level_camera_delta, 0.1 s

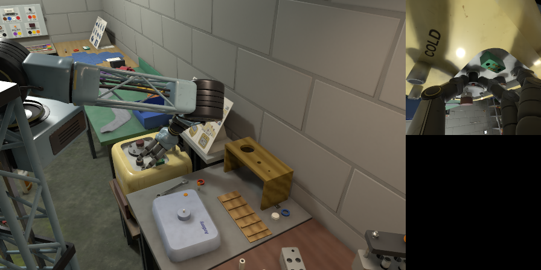R -227 849 1221, -52 83 19, -46 -9 -88, 18, tips 0 -22 176, 30 95 176, 0 19 178, -30 97 176. Camera 878, 0 52 85, 100 0 0

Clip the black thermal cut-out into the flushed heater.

R500500500500500500486t500500499i500500500m500499500r500500500
